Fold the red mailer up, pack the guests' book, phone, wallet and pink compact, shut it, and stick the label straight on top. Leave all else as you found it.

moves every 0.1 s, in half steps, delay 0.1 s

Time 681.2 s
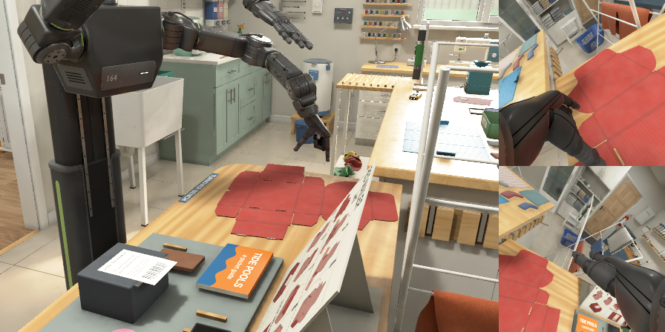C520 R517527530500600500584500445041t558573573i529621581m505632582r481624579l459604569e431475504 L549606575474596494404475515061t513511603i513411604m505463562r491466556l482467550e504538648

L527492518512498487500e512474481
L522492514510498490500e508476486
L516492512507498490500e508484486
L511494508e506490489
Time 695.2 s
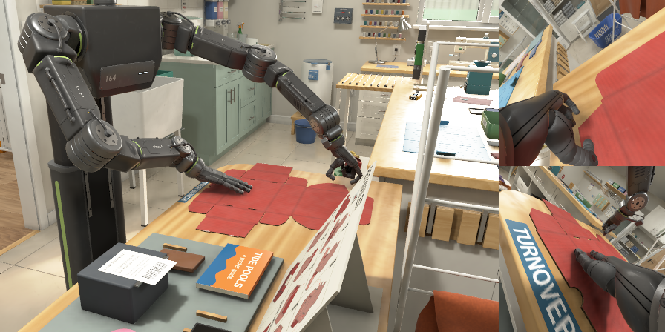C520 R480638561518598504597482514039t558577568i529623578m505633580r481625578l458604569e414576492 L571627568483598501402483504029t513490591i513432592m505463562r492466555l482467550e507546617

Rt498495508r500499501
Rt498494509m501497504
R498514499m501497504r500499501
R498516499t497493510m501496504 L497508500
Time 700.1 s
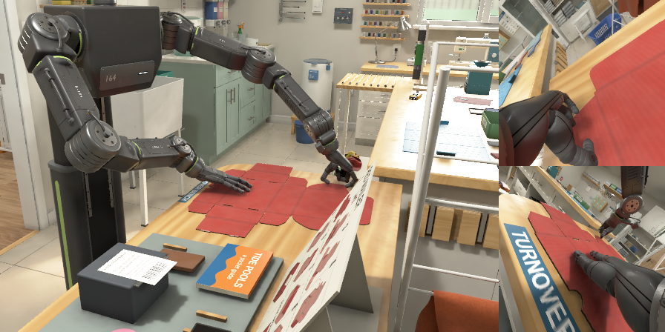C520 R481637561519598506597481513040t557575571i529623578m505633580r481623580l458604569e414576492 L568630569483599501401483504030t513490591i513430592m505463562r492466555l482467550e507547619

Rt497489512
R496522495m500499501
Rt496491512 L496504499
Rt495491512 L494504498500500503500
Li501505499
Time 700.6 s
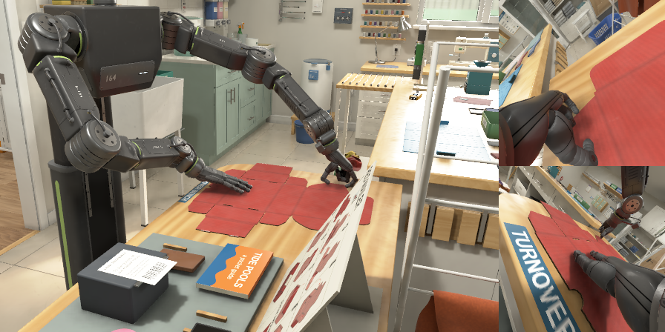C520 R480637561519598506597481513040t557575571i529623578m505632581r481623580l458604569e414576492 L568630569483599501401483504030t513490591i513430592m505463562r492466555l482467550e507547619

Rt496490513r500498502 L494502498
Rt495490513 L494500498499502502500i501506499
Rt496490512 L494498498i501507500
Rr500498503 L494496498
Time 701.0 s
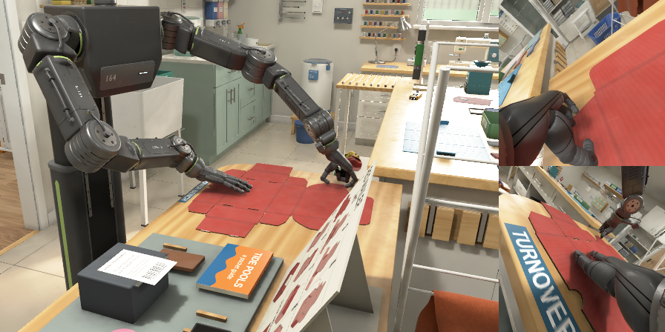C520 R480637561519598506597481513039t557575571i529623578m505632582r481623580l458604569e414576492 L567630569483598501402483504031t513490591i513429591m505463562r492466555l482467550e507547619

Rt497490511 L494492498
Rt496491512 L494488498i501508499
Rt495491512 L494484498i501509499
Rr501498503 L493474500i501510498
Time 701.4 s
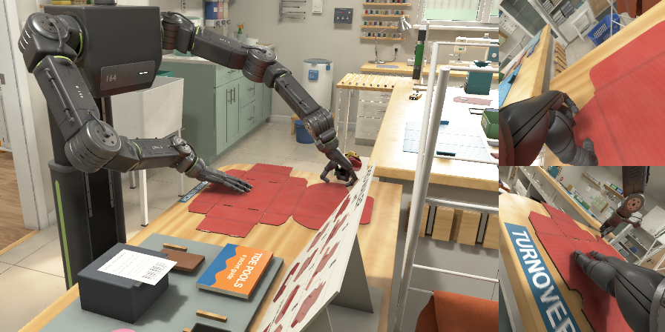C520 R480637561519598506597481513040t557575571i529623578m505632582r481623580l458604569e414576492 L567628569482598500402482505031t513490591i512429592m505463562r492466555l482467550e507546620

Rr501498502 L487464500
L483456502i502511498
Rr501499501 L478454503
Rr500501498 L474456505i502513497
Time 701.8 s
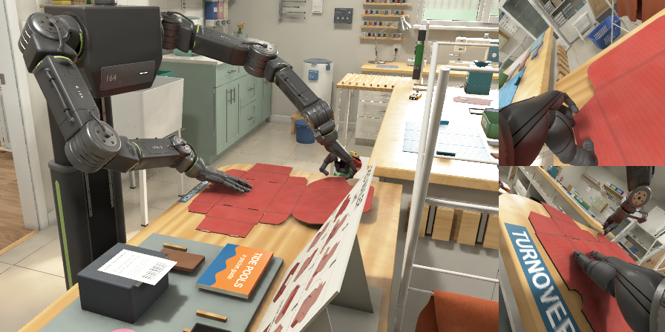C520 R481637561519598506597480513040t557575571i529623578m505632582r481622581l458604569e414576492 L566621569483599500402483505032t513490591i513427592m505463562r492466555l482467550e508542626

L471458506i502514497
Rr500502497 L467462508i502516497
Rt494492512r500502497 L461464509i502517496
Rr500503496 L458468509i502519496e500476530
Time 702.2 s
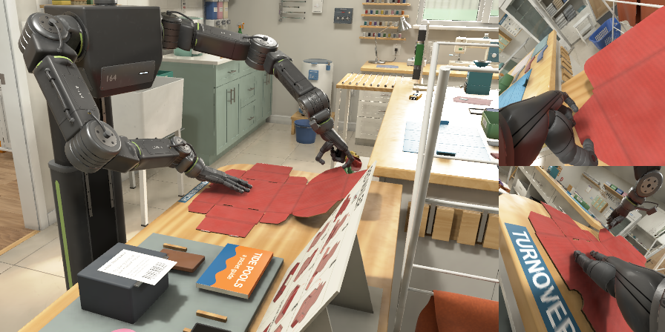C520 R480637561519598506597480513040t557575571i529623578m505632582r481623581l458604569e414576492 L562614570483599500401483505032t513490591i513426592m505463562r492466555l482467550e509538630

Rt494491512 L457470511
L482482507i502517497
Rt496490512r500501499 L523496500i502515498
Rt496491512 L553522489502504504500i501511500
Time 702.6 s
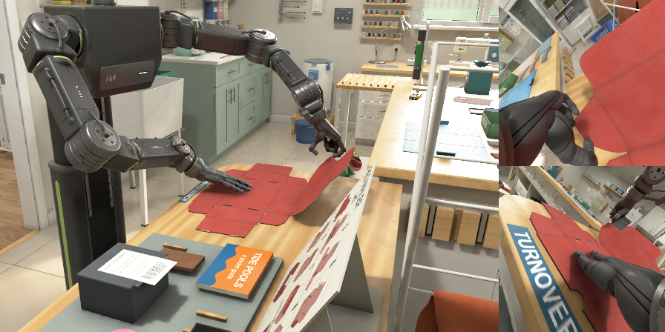C520 R480637562519598506597481513039t556576571i529623578m505632582r481625578l458604569e414576492 L558608572483599500401483504027t513490591i514437588m505463562r492466555l482467550e508534636

L559548481502508501500i500501502
Rt496490512 L552570481500510500500i498490503
Rt497490511 L546580482500512500500i498488502
Rt497490511 L533578482i499491501
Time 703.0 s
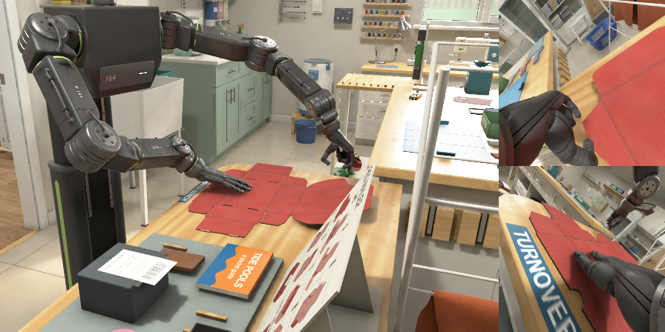C520 R480638561519598506597481513039t557576571i529623578m505632581r481625578l458604569e414576492 L569619569481598502402481510027t513490591i513436591m505463562r492466555l482467550e508542623

L514572485500506497500
Rt496491512 L492556484
Rt495491512 L478536486500502497500
Rt494492512 L477518488
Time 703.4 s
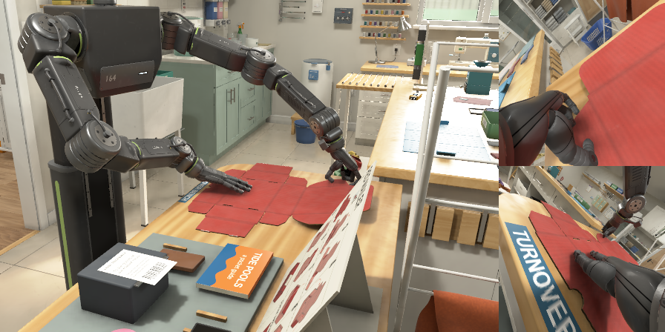C520 R480638561519598506597481513039t557575570i529623578m505632581r481625578l458604569e414576492 L569629566482598502403482513029t513490591i513432591m505463562r492466555l482467550e506548616

R498522496m499499501
Rt494492512 L494502498
Rm499499502 Lt500501500
Rt494491513
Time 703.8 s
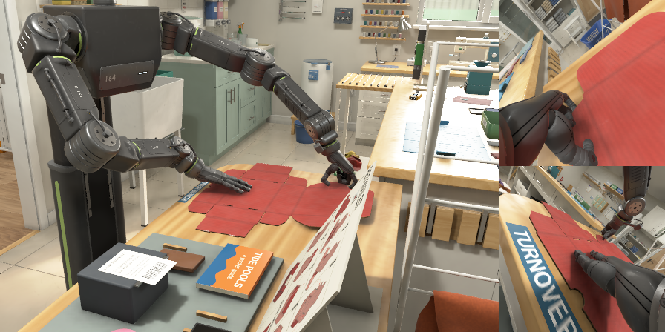C520 R480638561519598506597481513039t557576570i529623578m505632581r481625578l458604569e414576492 L567630565482598502402482513030t513490591i513432591m505463562r492466555l482467550e506548617

Rt494490513 L500502500
L495498494e504492495
L486492485i499500501
L483474482499502502500
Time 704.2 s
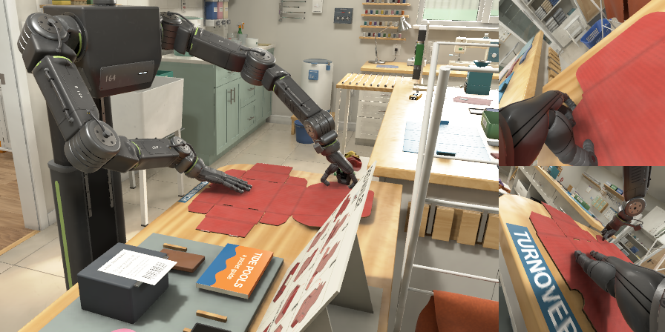C520 R480638561519598506597480513039t556576571i529623578m504632582r481625578l458604569e414577492 L567630564482598502402482513030t513490591i513431591m505463563r492466555l482467550e507548616

L484452491
L484434501496506502500
L481426508492510504500i500501499
L475426514488514506500
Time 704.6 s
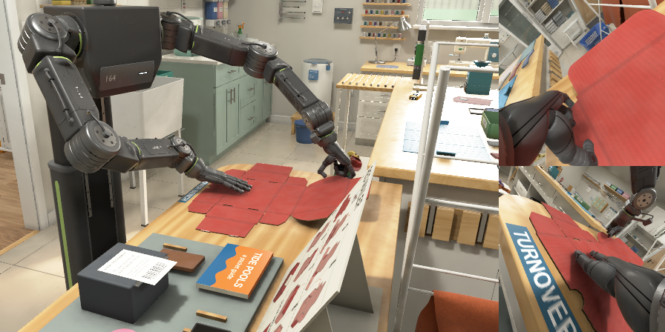C520 R480638561519598507597480513039t556576571i529623578m504632582r481625578l458604569e414577492 L564621563482598501403482515031t513490591i513431592m505463562r492466555l482467550e508543621

Rm500499501 L469428515485518506500
Rt494491513 L464432518484520505500i500502499
Rt493491513 L458436519483520502500m501500500e490464577
Rt494490513m500498503r500499501 L453440523483522502500i500505499
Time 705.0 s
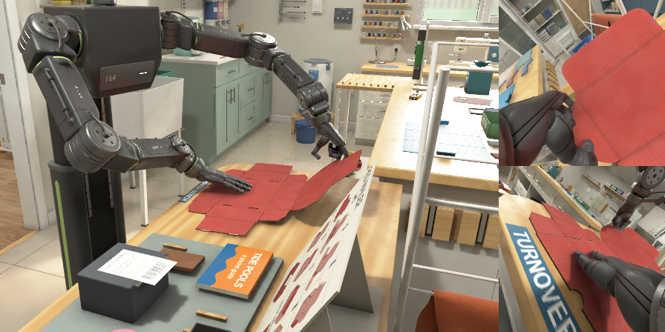C520 R480637561519598507597480513039t556576572i529623578m504632581r481625578l458604569e414577492 L557607566479598493406482529032t513490591i512428592m505464562r492466555l482467550e508535638

L448444523486522502500i501506498
Rm501498503 L444450525488524503500i501507498m500499501
Rt495490513 L441454526489524502500i501508498
R498522493 L438460526488524499500i501510498
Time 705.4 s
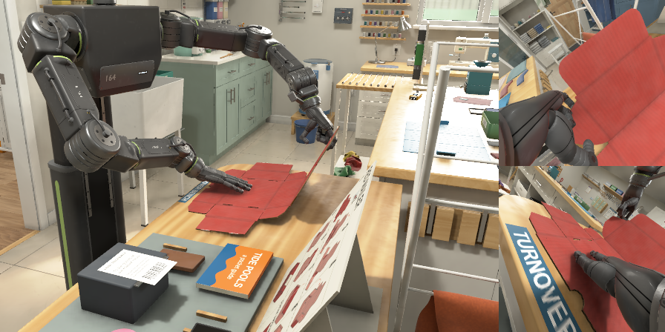C520 R480637561519598506597480513040t556575572i529623578m505633581r481625578l458604569e414576492 L548598570478597489411484542032t513490591i512426592m506465561r492466555l482467550e505531648

L435466527490524497500i501511497
Rt496489512m500497503 L431472529490526497500i502512497m499498502
Rt496489512 L428478529491526496500i501508498m499499502
Rt497489512m501497504 L427484528492526494500m499499502
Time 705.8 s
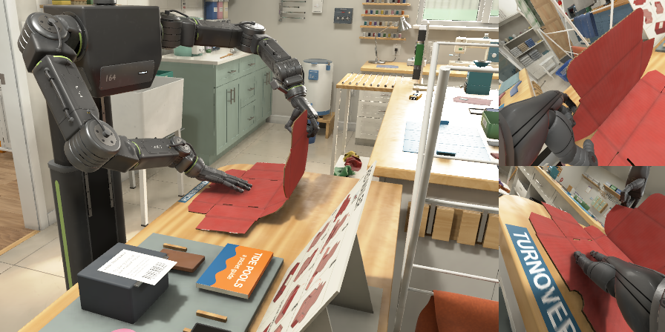C520 R480637561519598506597480513040t556575572i529623578m505632581r481625578l458604569e414576492 L535591575479597486419491558029t513490591i513435590m505463563r492466555l482467550e498528663

Rt497490512 L427488528493524492500i500503500
Rt497491511r500499502 L425496527493522492500m500500499
Rt497490511 L424504528494522488500i500500501
Rr499499502 L424514528495520486500
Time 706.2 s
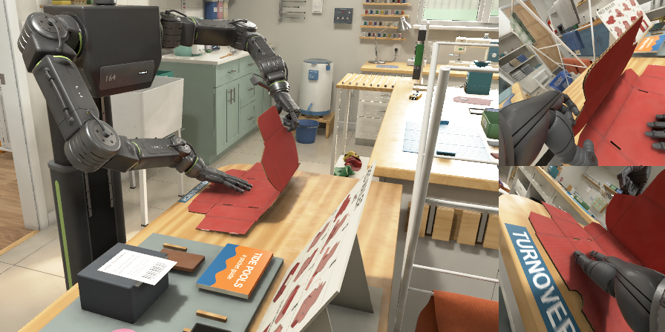C520 R480637561519598506597480513040t557575571i529623578m505632581r481625578l458604569e414576492 L523590580482597485427497568029t513490591i513436590m505463563r492466555l482467550e492527670

Rm500497504 L426520525496518485500i500499500
Rt496491511 L428526523496516485500i500499500m500501500
Rt495492511 L429532522498516483500
Rm499497503 L444528518500512487500i500499500
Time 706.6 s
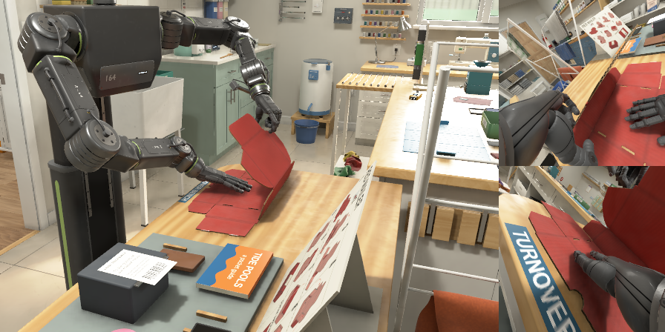C520 R480637561519598506597481513040t557575571i529623578m505632582r480624579l458604569e414576492 L509594585492598484436508576029t513490591i513433591m505464563r492466555l482467550e484526679

Rt494492512r500500499 L468516509500508493500
hold
Rm500498503r500501499 Li500500501
Rt495491512
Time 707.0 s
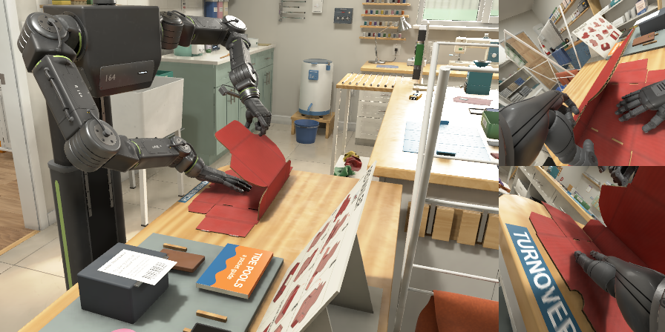C520 R480637562519598506597481513039t556576571i529623578m504631583r480624579l458604569e414576492 L505596587495599484439510578030t513490591i513432591m505464563r492466555l482467550e482526680

hold
R494506485m500499502 L492510501501502498500i500499500
R485478469t496490512 L478522506502506494500
R466468435m500499501 L467532511502510491500
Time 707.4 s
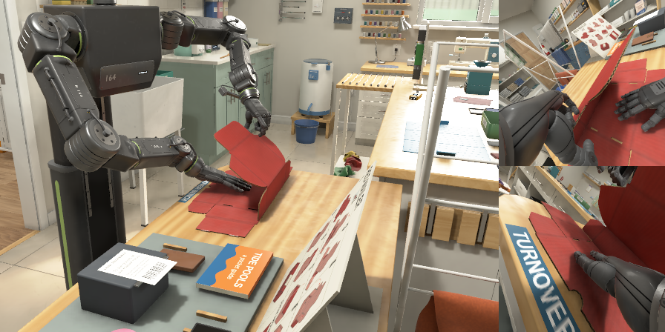C520 R480636560518598505597482513041t554573576i529623578m505630585r480624578l458604569e413575491 L504598587496599484440510579030t513490591i513431591m505464563r492466555l482467550e482527680

R443476395t497492508m500501498e446458415 L459536512501510488500
R428486369t500497503m500503496e418448402 L457536511501512488500
R420492356t504504494e401440402 L460540510503512490500
R422494354t505507492e389434412 L466542509503512492500i500501501
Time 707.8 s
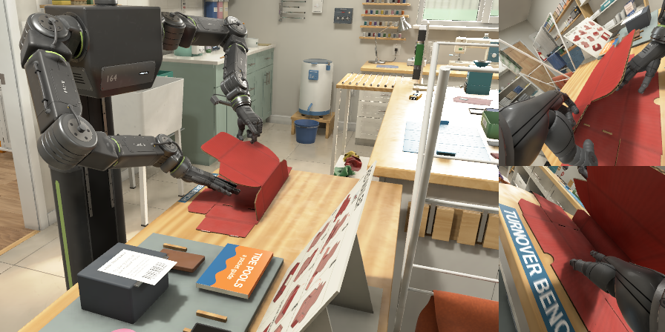C520 R471632542516599503598483513048t552566583i529623578m505630585r480624578l458604569e405570479 L498604589501599485446514583030t513490591i513431591m505464563r492466555l482467550e481527681

R422494354e382430424 L468546509505512494500
R423478363t502504495e383422436 L471548508505512494500
R422452380e385412447 L474550508505512494500
R428418406e394404458 L480550507505512496500
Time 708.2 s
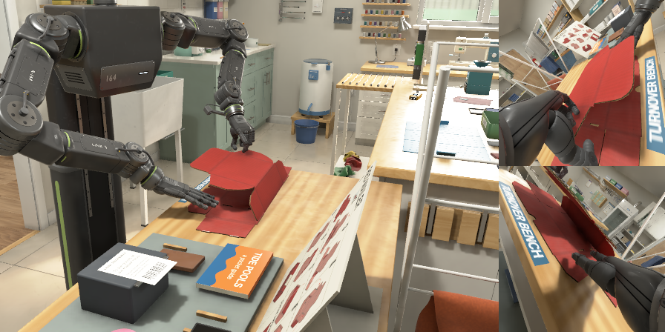C520 R457630516516599502598484513041t557573574i529623578m505631583r480624578l458604569e384557464 L493612590505599487453514587030t513490591i513432592m505464563r492466555l482467550e482530679

R437390438e403400470 L484552505506512499500
R449388462t500500499 L488550503504512501500
R461402479 L490546503504510501500e521516478
R475436486 L493532502503508502500i499498500e514514481
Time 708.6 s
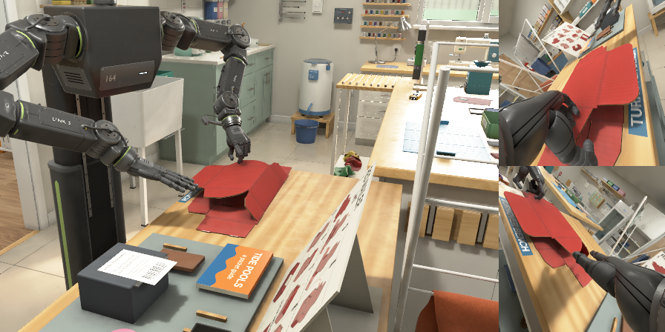C520 R445609505516599502598484513040t557574573i529623578m505631583r480624578l458604569e363537458 L490622591504599490460511591030t513490591i513433592m505464563r492466555l482467550e486535676

R486466495 Le508506489
R494490498 L497506500
R497498500 Li500499500
L502486501498496499500
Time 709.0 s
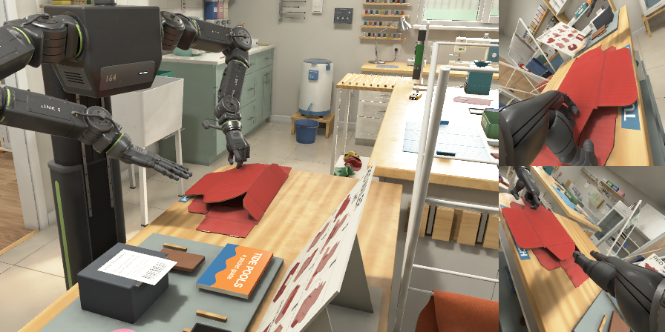C520 R444605504516599502598484513041t557574573i529623578m505631583r480624578l458604569e360535458 L490624591503599490462510592030t513490591i513431591m505464563r492466555l482467550e487535675

L506462499497490498500
L515436496497484498500
L526418495499478502500
L538410496501476506500
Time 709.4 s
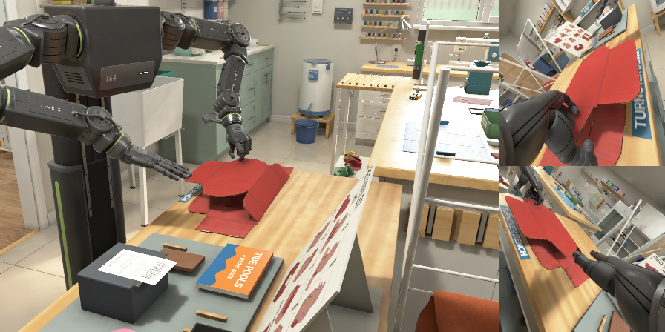C520 R444605504516599502598484513041t557574573i529623578m505631583r480624578l458604569e360535458 L493615591505599489454512588030t513490591i513431591m505464563r492466555l482467550e484531678

L548408496504474511500
L556414502507478510500
L564422511511484508500
L569432524514490505500i500501500
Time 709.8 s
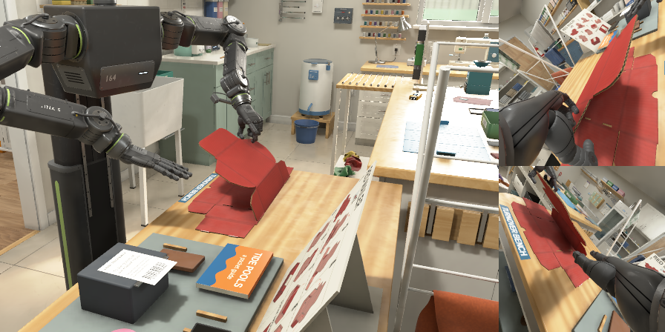C520 R444605504516599502598484513041t557574573i529623578m505631583r480624578l458604569e360535458 L501601591501600493443507582031t513490591i513430591m505464563r492466555l482467550e481527681

L571442538515494504500
L569454554512496504500
L567464567511498506500
L549476559508498503500
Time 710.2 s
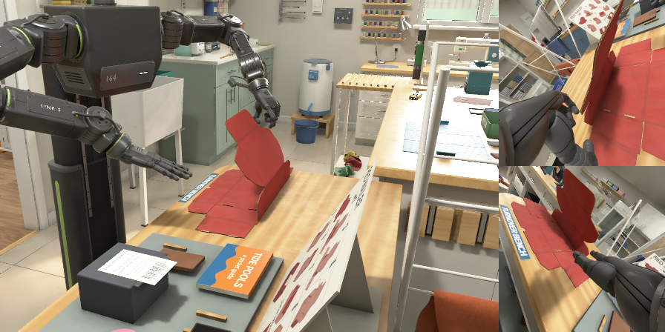C520 R444605504516599502598484513041t557574573i529623578m505631583r480624578l458604569e360535458 L514591599498600501439498579030t513490591i513431591m505464563r492466555l482467550e477524684

L527488535
hold
L499498502502500501500
hold
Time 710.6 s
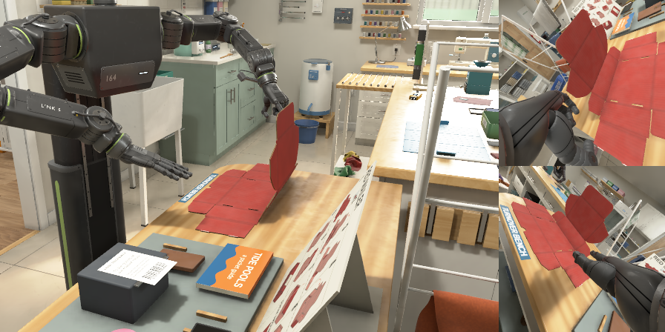C520 R444605504516599502598484513041t557574573i529623578m505631583r480624578l458604569e360535458 L519589605497600504439495579030t513490591i513431591m505464563r492466555l482467550e474522686

hold
L497500500
B498500506
B495501520
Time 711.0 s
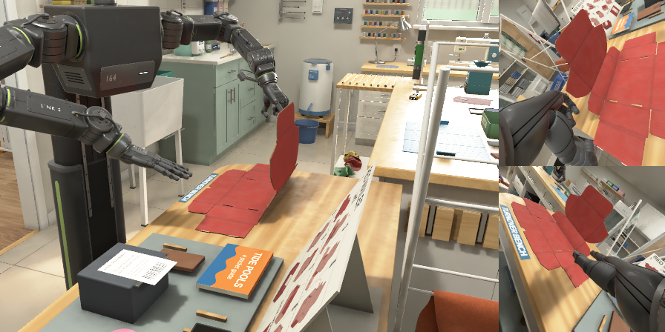C520 R444605504516599502598484514041t557574573i529623578m505631583r480624578l458604569e360535458 L519589606496600504438494579030t513490591i513431591m505464563r492466555l482467550e474522686

B490502537
B485502551
B483502559
B483503560
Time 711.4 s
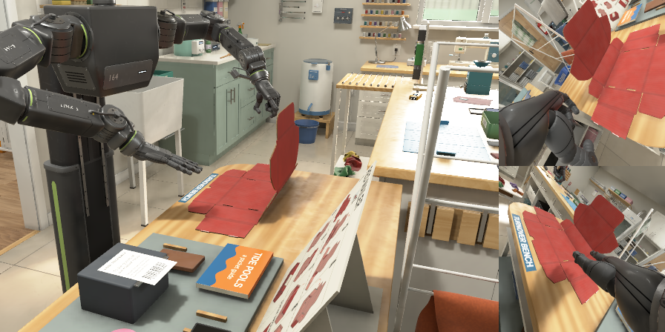C520 R450605514515599504596484525041t557574573i529623578m505631583r480624578l458604569e369535458 L512589624496600504430494571030t513490591i513431591m505464563r492466555l482467550e461522696

B485502554
B489502541
B494501523
hold
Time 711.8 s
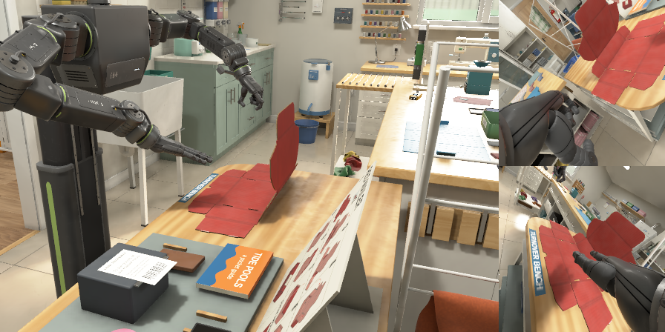C520 R455605528515599506591484539041t557574573i529623578m505631583r480624578l458604569e385535461 L500589645495600503420495560030t513490591i513431591m505464563r492466555l482467550e438522710

hold
hold
hold
hold
